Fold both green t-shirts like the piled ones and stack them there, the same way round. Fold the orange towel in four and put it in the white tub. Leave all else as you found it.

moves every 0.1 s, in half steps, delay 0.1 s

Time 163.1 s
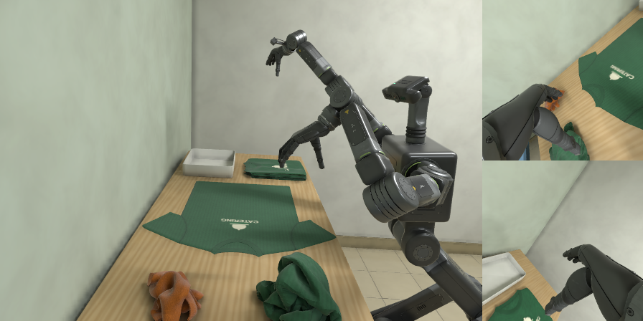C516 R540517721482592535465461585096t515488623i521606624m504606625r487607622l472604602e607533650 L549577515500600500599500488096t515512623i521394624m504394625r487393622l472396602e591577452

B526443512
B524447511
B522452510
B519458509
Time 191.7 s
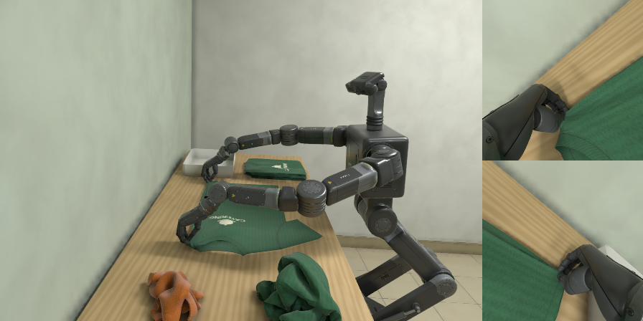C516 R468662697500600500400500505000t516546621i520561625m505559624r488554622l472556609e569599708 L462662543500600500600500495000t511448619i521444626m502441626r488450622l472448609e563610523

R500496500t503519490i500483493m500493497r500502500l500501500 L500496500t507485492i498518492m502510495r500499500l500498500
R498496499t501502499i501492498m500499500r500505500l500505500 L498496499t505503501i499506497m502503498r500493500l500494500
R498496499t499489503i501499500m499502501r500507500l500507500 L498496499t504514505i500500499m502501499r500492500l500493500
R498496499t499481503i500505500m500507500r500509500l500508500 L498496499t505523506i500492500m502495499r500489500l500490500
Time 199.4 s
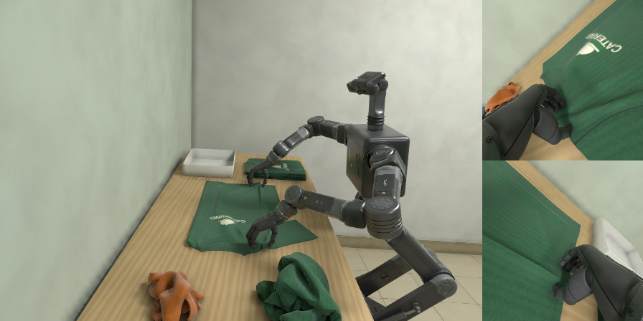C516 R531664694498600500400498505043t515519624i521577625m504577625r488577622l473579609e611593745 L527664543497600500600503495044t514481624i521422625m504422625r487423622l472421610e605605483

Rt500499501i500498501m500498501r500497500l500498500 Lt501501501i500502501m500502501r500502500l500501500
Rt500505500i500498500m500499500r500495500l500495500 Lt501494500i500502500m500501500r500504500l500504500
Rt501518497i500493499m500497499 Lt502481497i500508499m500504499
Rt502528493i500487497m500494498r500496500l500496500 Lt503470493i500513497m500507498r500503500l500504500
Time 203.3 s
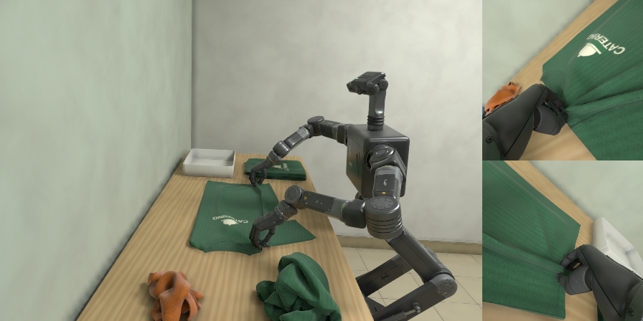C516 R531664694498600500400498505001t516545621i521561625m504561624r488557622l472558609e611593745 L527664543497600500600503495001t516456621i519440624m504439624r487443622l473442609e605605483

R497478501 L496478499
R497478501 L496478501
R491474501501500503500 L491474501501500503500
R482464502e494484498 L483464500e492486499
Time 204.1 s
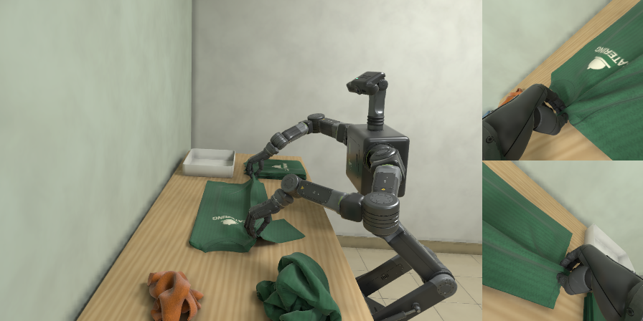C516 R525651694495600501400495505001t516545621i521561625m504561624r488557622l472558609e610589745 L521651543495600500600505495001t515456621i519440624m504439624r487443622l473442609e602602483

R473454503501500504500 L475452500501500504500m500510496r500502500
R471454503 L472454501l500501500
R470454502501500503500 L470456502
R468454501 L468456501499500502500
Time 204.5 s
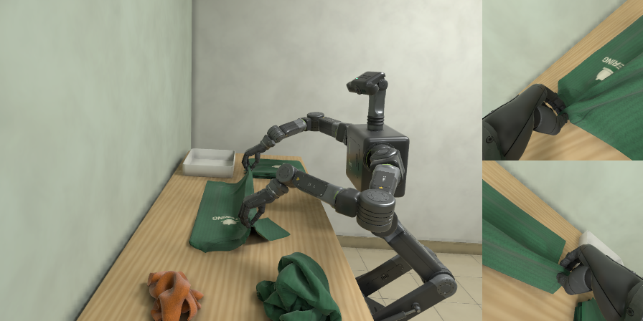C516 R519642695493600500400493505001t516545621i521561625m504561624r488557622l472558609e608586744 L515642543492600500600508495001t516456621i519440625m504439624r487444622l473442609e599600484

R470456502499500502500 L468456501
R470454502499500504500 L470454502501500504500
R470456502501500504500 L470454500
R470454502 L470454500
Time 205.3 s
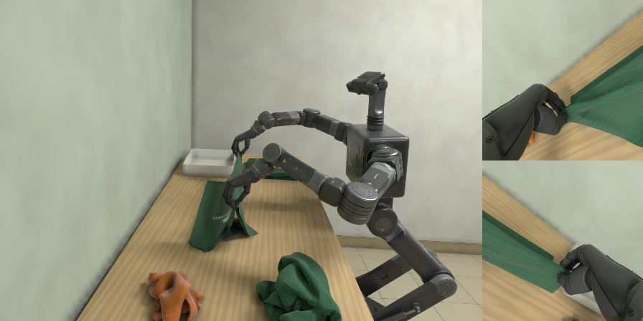C516 R505624696490599501401490505001t516545621i521561625m504561624r488557622l472558609e599581739 L500624543489599500599511495001t516456621i519440625m504439624r487444622l472443609e587598491

R461458503501500504500e473478480 L461458501e472482520
R461458503 L461458501499500504500t504472484i501521492
R461460503 L460458501
R461460501501500503500 L461462503501500503500
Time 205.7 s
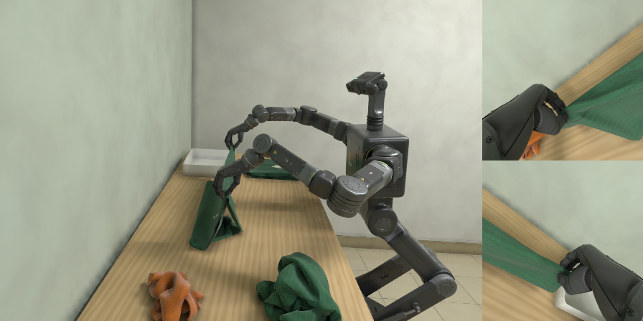C516 R495616696487599500401487505001t516545621i521561625m504561624r488557622l472558609e594577735 L491616544487599500599513495001t516456621i519440625m504439625r487444622l472443609e581595495

R461462501501500504500 L461462503501500503500m500511496
R461468501 L461468501501500504500r500502499l500501500
R463474504 L461472501
R463474502501500504500 L463474502i498521491
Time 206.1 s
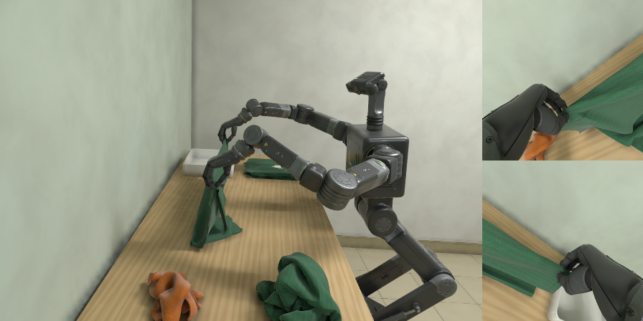C516 R487609697486599501401486505001t516545621i521561625m504561624r488557622l472558609e588574730 L483609544486599501599514495001t517456621i522441625m504440625r487444622l472443609e575592501

R463474502 L463474502499500504500
R463474502 L463476502
R463476502501500503500 L464474500501498504500
R463476502501500504500 L464474500
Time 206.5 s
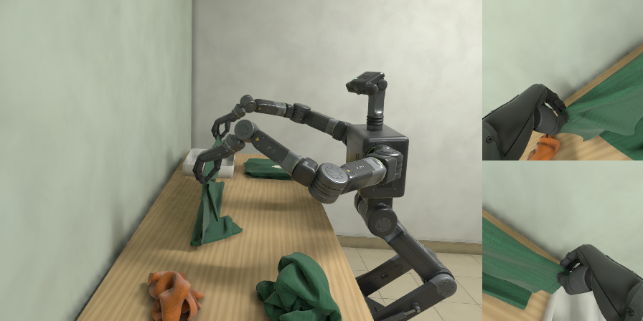C516 R478604697484599501401484505001t516545621i521561625m504561624r488557622l472558609e583573725 L474604545484599500599516495001t515456621i518441625m504440625r487444622l472444609e569590507

R470480502 L470478500
L485488501499500502500
R500494500
R504496499 L504498499499500502500
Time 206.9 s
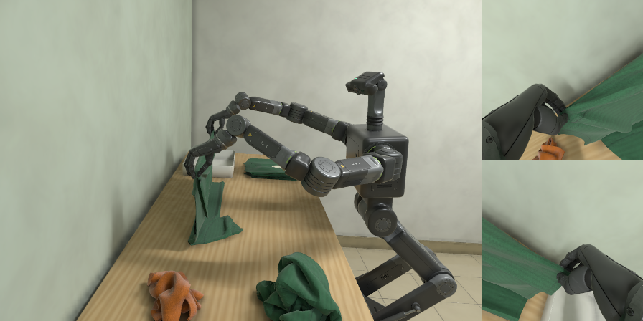C516 R472600697483599501402483505001t516545621i521561625m504561624r488557622l472558609e578572720 L468600545483599501598517495001t515456621i518441625m504440625r487444622l472444609e566587512

L504496499
hold
hold
hold
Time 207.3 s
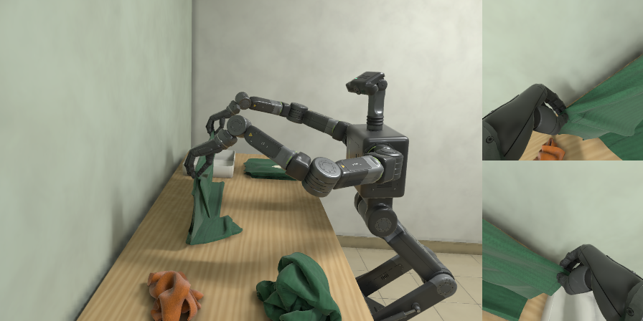C516 R472600697483598501402483505001t516545621i521561625m504561624r488557622l472558609e578572720 L468600545482598500598518495001t515456621i518441625m504440625r487444622l472444609e566587512

hold
hold
hold
hold
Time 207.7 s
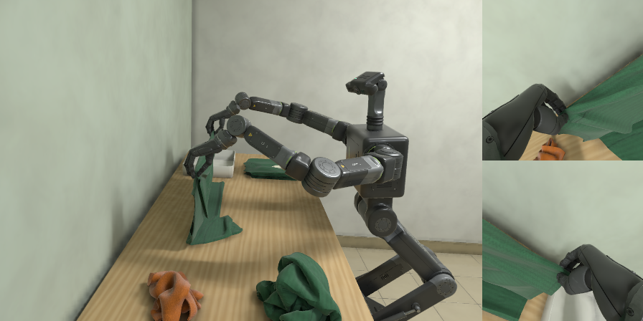C516 R472600697483598501402483505001t516545621i521561625m504561624r488557622l472558609e578572720 L468600545482598500598518495001t515456621i518441625m504440625r487444622l472444609e566587512

hold
hold
hold
hold
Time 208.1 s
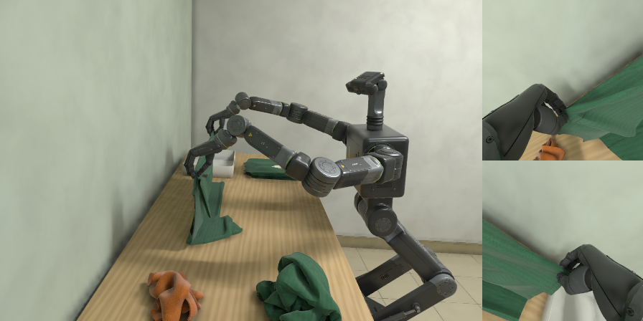C516 R472600697483598501402483505001t516545621i521561625m504561624r488557622l472558609e578572720 L468600545482598500598518495001t515456621i518441625m504440625r487444622l472444609e566587512

hold
hold
hold
hold
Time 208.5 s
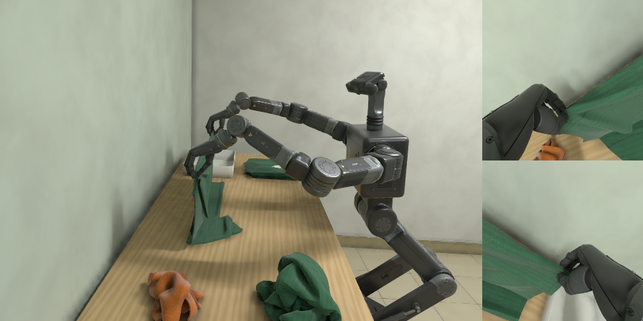C516 R472600697483598501402483505001t516545621i521561625m504561624r488557622l472558609e578572720 L468600545482598500598518495001t515456621i518441625m504440625r487444622l472444609e566587512

hold
hold
hold
hold
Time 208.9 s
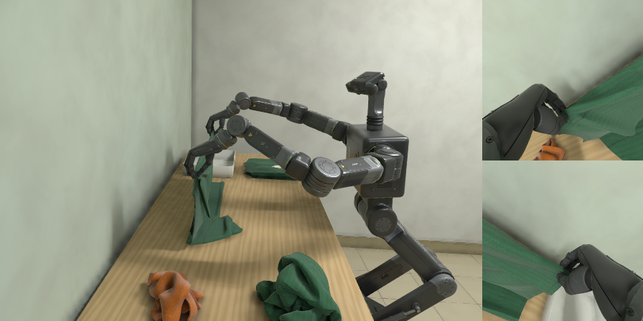C516 R472600697483598501402483505001t516545621i521561625m504561624r488557622l472558609e578572720 L468600545482598500598518495001t515456621i518441625m504440625r487444622l472444609e566587512

hold
hold
hold
hold
R523508500 L523508500
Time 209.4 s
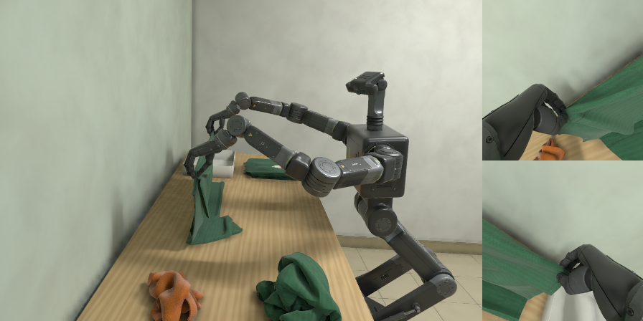C516 R472600697483598501402483505001t516545621i521561625m504561624r488557622l472558609e578572720 L468600545482598500598518495001t515456621i518441625m504440625r487444622l472444609e566587512

R543518498 L545520499
R556524498 L554526496e532520458
R554524498 L554522498e533514461
R547528499 L547526498e528514468
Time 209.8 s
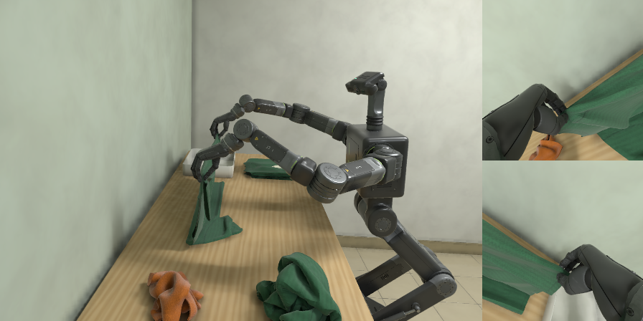C516 R479604697482598501402482505001t516545621i521561625m504561624r488557622l472558609e584573726 L475604545482598500598518495001t515456621i518441625m504440625r487444622l472444609e571590506

R539530499 L539530499e524516474
R537532498 L537534498e526516475
R537530498 L537532498
R539530499 L539530499
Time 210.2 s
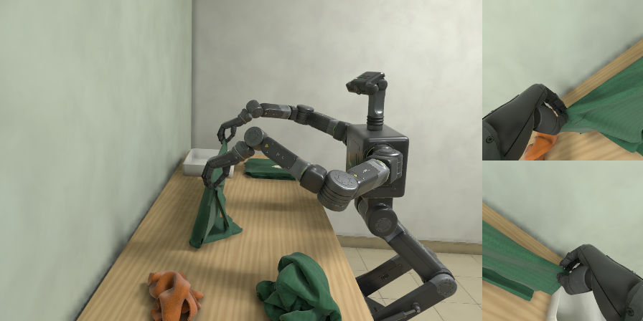C516 R486610696482598501402482505001t516545621i521561625m504561624r488557622l472558609e590576732 L482609544482598500598518495001t515456621i518441625m504440625r487444622l472444609e577593499

R539532499 L539532499
R539536499 L537536496
R539540499 L537540496
R539544499 L539544499
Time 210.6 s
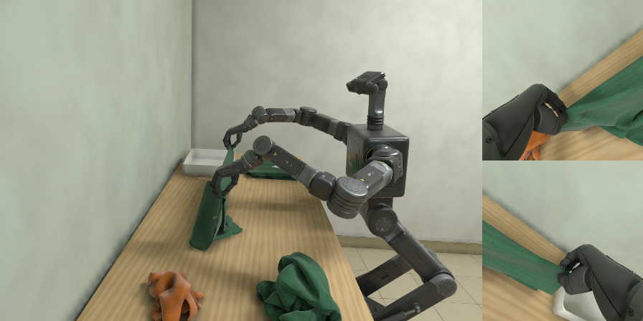C516 R495618696482598501402482505001t516545621i521561625m504561624r488557622l472558609e595579736 L491618544482598500598518495001t515456621i518441625m504440625r487444622l472444609e583597494

R539544499 L540544499
R540544499 L541544497
R541546497 L541544497
R539544499 L539544497
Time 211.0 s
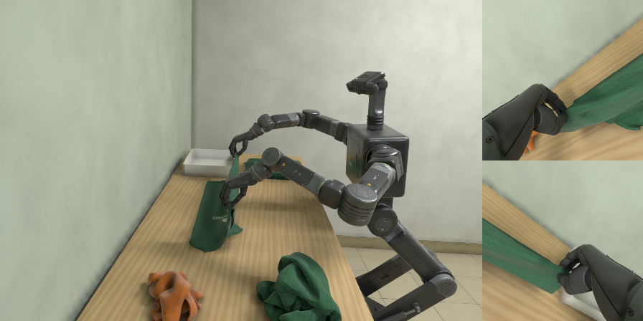C516 R503628696482598501402482505001t516545621i521561625m504561624r488557622l472558609e601583740 L499628544482598500598518495001t515456621i518441625m504440625r487444622l472444609e589600490

R539544499 L539544499
R539544499e523508512 L539544499
R539542499 L539544499e529502485
R534536499 L535538497
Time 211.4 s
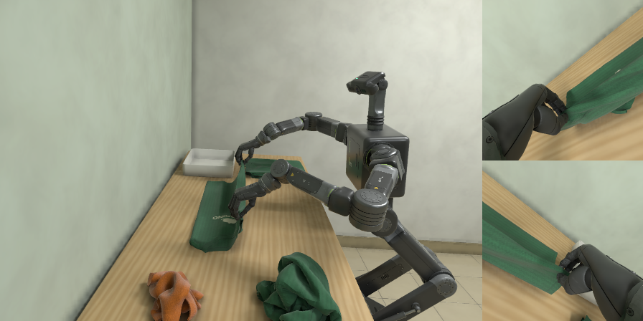C516 R511638695482598501402482505001t516545621i521561625m504561624r488557622l472558609e606586743 L507637543482598500598518495001t515456621i518441625m504440625r487444622l472444609e596602486

R530534498 L529532497
R526534498 L526532498
R526532498 L526532498
R526532498 L526532498
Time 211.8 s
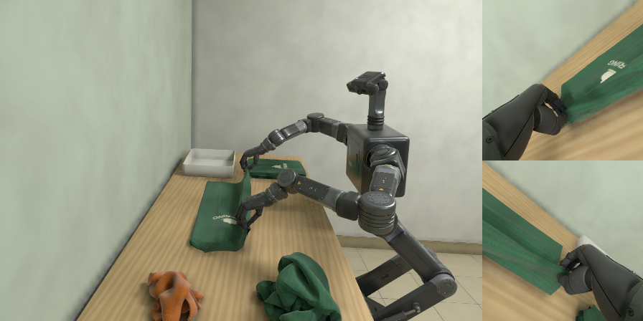C516 R517646695482598501402482505001t516545621i521561625m504561624r488557622l472558609e609588745 L513645543482598500598518495001t515456621i518441625m504440625r487444622l472444609e601602484

R528532499 L526532498
R528532499 L528532499
R525530500 L526530498
R522524499 L522524499
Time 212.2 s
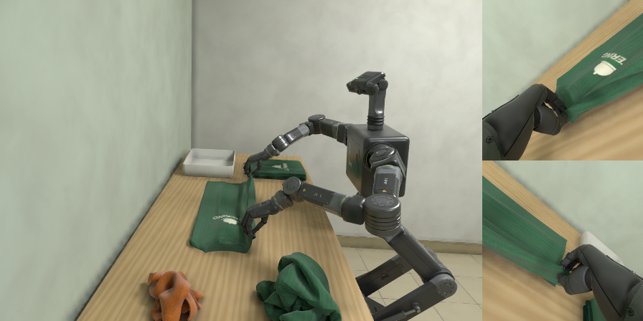C516 R523653695482598501402482505001t516545621i521561625m504561624r488557622l472558609e612591746 L518653543482598500598518495001t515456621i518441625m504440625r487444622l472444609e604603482

R517520500 L517520500
R515518499 L515518499
R515518499 L515518499
R515516499 L515516499
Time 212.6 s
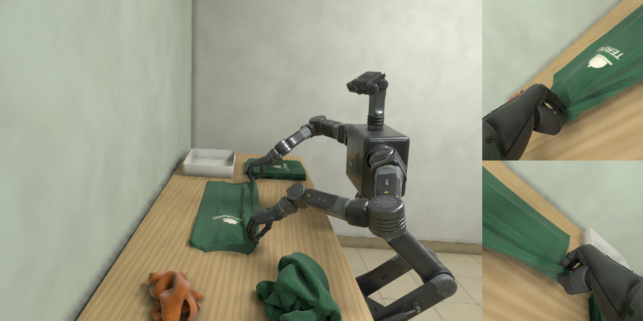C516 R526658695482598501402482505001t516545621i521561625m504561624r488557622l472558609e614592746 L522658542482598500598518495001t515456621i518441625m504440625r487444622l472444609e607604482

R513516500 L515516499
R509510499
L504502499
hold
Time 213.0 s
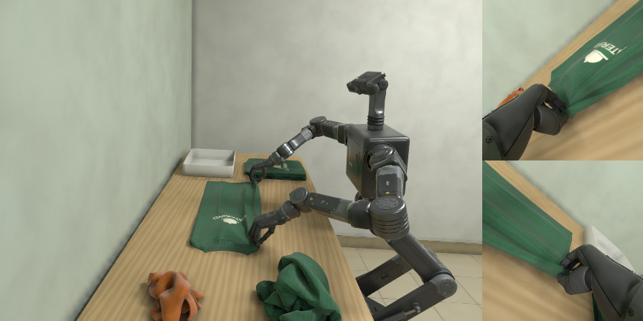C516 R529661694483598501402482505001t516545621i521561625m504561624r488557622l472558609e615594746 L525661542482598500598518495001t515456621i518441625m504440625r487444622l472444609e608604481

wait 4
L498500499
hold
hold
hold
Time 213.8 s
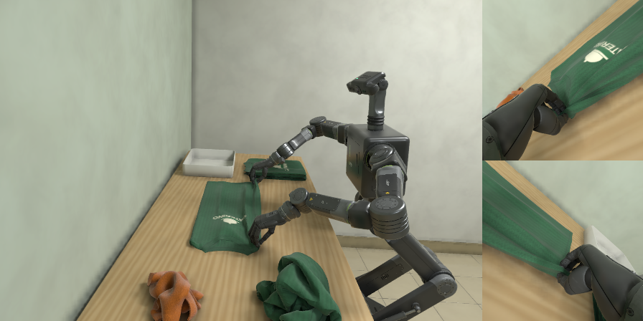C516 R529661694483598501402482505001t516545621i521561625m504561624r488557622l472558609e615594746 L525661542482598500598518495001t515456621i518441625m504440625r487444622l472444609e608604481

hold
R515498501 L515498499
R530498500499500502500 L528498499
R536498500 L535498497501500503500
R536498500 L537498498
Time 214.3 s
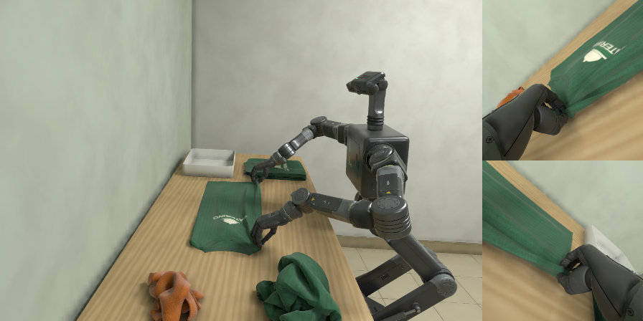C516 R531661694482598501402482505001t516545621i521561625m504561624r488557622l472558609e617594747 L527661542482598500598518495001t515456621i518441625m504440625r487444622l472444609e610603480

R536500500 L537500498
R534500499501500503500 L533498497499500502500
R534498499 L533498497
R534498499499500502500 L534498499
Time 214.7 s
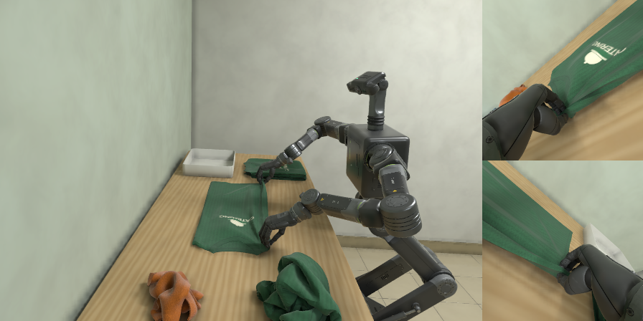C516 R539661694481598501402481505001t516545621i521561625m504561624r488557622l472558609e623594749 L534661541481598501598519495001t515456621i518441625m504440625r487444622l472444609e615601478

R534500499 L534500499
R532500499 L530500498501500503500
R520498498 L520498498
R506498500500500500500
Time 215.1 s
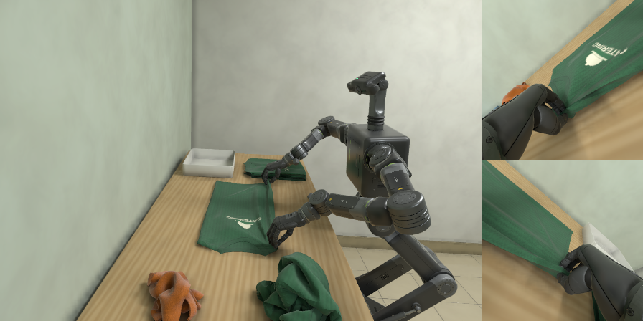C516 R546661694480598501402480505001t516545621i521561625m504561624r488557622l472558609e629593750 L541661541479598501598521495001t515456621i518441625m504440625r487444622l472444609e620597477

hold
L498500499
R500500500
hold
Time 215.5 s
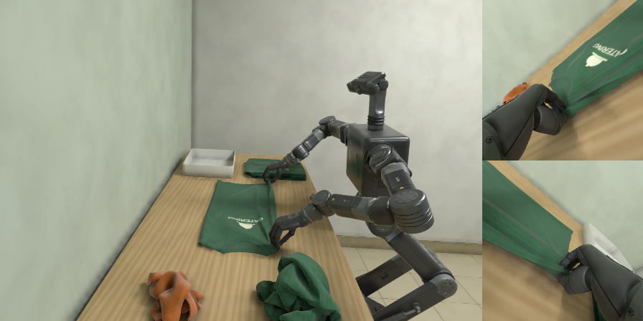C516 R547661694480598501402480505001t516545621i521561625m504561624r488557622l472558609e629593750 L542661541479598501598521495001t515456621i518441625m504440625r487444622l472444609e620597477

hold
R497496501 L498496499
R489486500 L490486499
R480474502 L481476500
R474470502 L476470502
R472466501 L472466501
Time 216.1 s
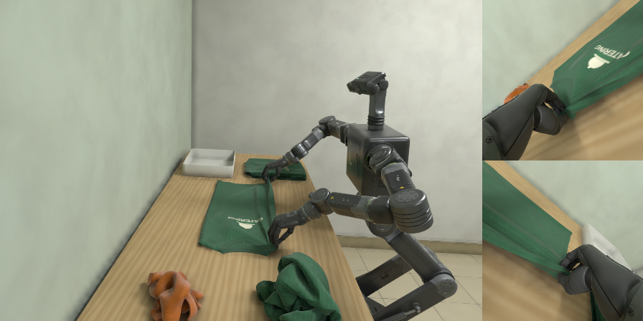C516 R545659694480598501402480505001t516545621i521561625m504561624r488557622l472558609e629593750 L540659541479598501598521495001t515456621i518441625m504440625r487444622l472444609e620597477

R461456501 L461456501
R448446503 L451446502499500497500
R442442503 L442440503
R442442503501500498500e462480493 L442442503
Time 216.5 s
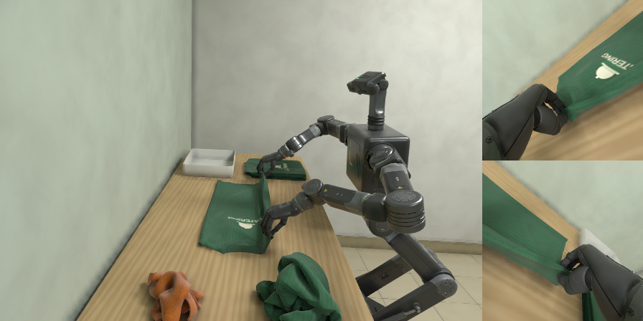C516 R538651694480598501402480505001t516545621i521561625m504561624r488557622l472558609e625591749 L534651541479598501598521495001t515456621i518441625m504440625r487444622l472444609e616598478

R444440504 L442442503e455500514
R444438504501500498500 L444440502501500498500
R444440502 L444438502
R444442502 L446442504
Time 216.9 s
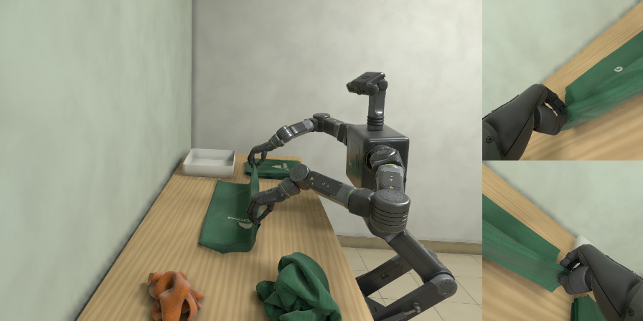C516 R525637695481598501402481505001t516545621i521561625m504561624r488557622l472558609e616587747 L520638542481598501598519495001t515456621i518441625m504440625r487444622l472444609e606599481

R444440504500500500500 L444440504498500499500
R444440504501500498500 L444440502
R444442504 L442442501500500500500
R444444504 L442444501
